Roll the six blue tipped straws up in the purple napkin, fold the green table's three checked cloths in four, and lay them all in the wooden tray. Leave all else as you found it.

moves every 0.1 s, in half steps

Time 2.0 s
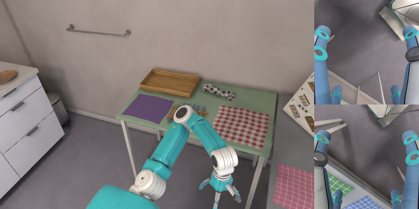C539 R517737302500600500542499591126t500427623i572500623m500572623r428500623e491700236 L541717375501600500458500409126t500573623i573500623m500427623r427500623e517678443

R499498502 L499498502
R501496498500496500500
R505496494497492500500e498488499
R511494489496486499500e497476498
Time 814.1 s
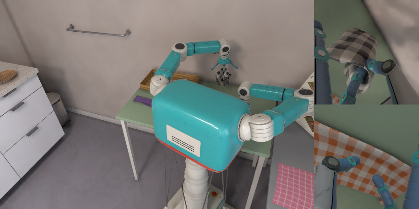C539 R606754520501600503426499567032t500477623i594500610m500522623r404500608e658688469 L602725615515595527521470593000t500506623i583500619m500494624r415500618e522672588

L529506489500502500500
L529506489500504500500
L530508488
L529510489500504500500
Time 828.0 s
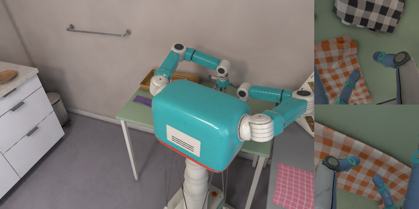C539 R605757521501600502426499567032t500477623i594500610m500522623r404500608e657691471 L590742570509598516481486597032t500522623i596500608m500477623r405500610e520673589

R498502499 L522500492494484498500
R500502500 L521500493496484499500
R497500500 L522500494494482501500
R497500500 L522500492494482501500
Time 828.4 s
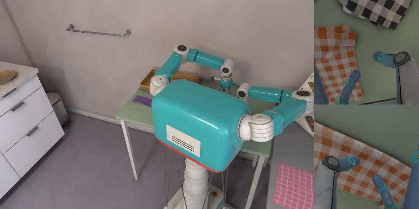C539 R605758522501600502426499567032t500477623i594500610m500522623r404500608e656691471 L595742569507599513469490594032t500522623i596500608m500477623r405500610e525675587

R498502499 L521504489496482499500
R498504499 L521506489496482499500
L521506489494482501500
R499502502 L521506486496482502500
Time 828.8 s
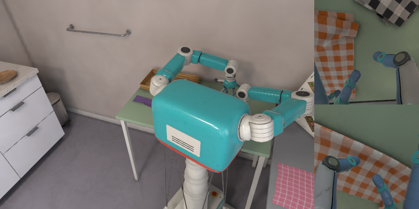C539 R605759522501600502426499567032t500477623i594500610m500522623r404500608e656692471 L600744567506599510457493590032t500522623i596500608m500477623r405500610e530677585

R499502502 L521508486496482502500
R498504499 L520508488496482502500
R498502499 L520508488496482502500
R498502499 L521506489496482499500
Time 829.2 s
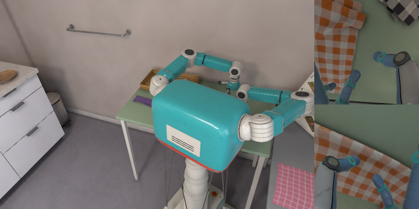C539 R605760522501600502426499567032t500477623i594500610m500522623r404500608e656693471 L604746564503600507445495584032t500522623i596500608m500477623r405500610e535680581

R498502499 L523506487496482499500
R498502499 L521508486496482502500
R500502500 L520508488496482502500
R500504500 L521506489496482502500e520502480
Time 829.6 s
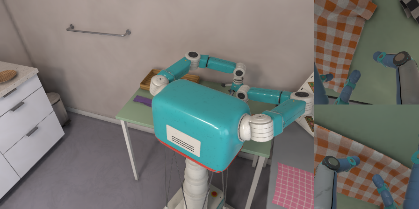C539 R605761522501600502426499567032t500477623i594500610m500522623r404500608e656693471 L610749561501600504433498574032t500522623i596500608m500477623r405500610e540682577

R497504500 L521506489496482502500e522502479
R498502499 L523508487497482500500e518510481
R498502499 L520508488496482499500
R500504500 L520508488494482501500
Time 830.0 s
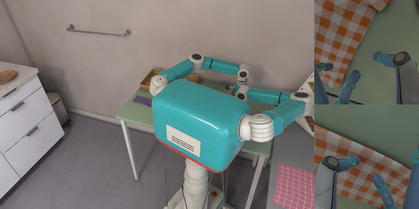C539 R605763522501600502426499567032t500477623i594500610m500522623r404500608e656694472 L615751558500600500423500564032t500522623i596500608m500477623r405500610e545684573

R499508502 L518512486496484502500
R497516500 L517520488499490502500
R497524500 L513526490500496500500
R498524499 L506524492
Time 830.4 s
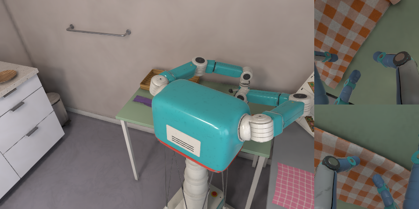C539 R605767523501600502426499567032t500477623i594500610m500522623r404500608e655697472 L618756556498600498418500557032t500522623i596500608m500477623r405500610e549688568

R498518499 L505518494
L502508497
R498500499
hold
hold
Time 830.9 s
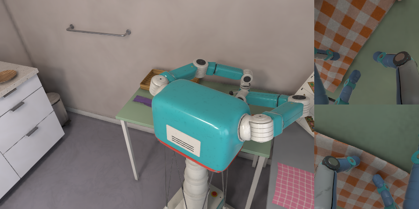C539 R605769523501600502426499567032t500477623i594500610m500522623r404500608e655698472 L619758555499600498418500558032t500522623i596500608m500477623r405500610e549690567

hold
R498502499
R498504499
R498504499
R498502499
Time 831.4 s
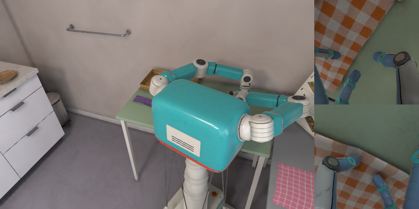C539 R605770523501600502426499567032t500477623i594500610m500522623r404500608e654699472 L619758555499600498418500558032t500522623i596500608m500477623r405500610e549690567

R500502497
R501504498
hold
hold
Rt500500501
hold
Rm500501501
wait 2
Rt500505500i502500498m500495500
hold
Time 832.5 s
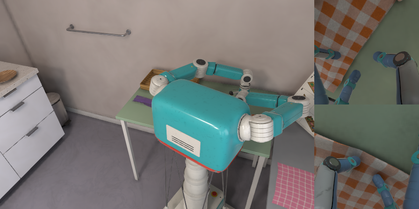C539 R605770523501600502426499567031t500478623i594500610m500522623r404500608e654699472 L619758555499600498418500558032t500522623i596500608m500477623r405500610e549690567

R498502499t500505500m500495500
Rt500505500m500495500
Rt500505500m500495500
R500504497t500505500m500495500
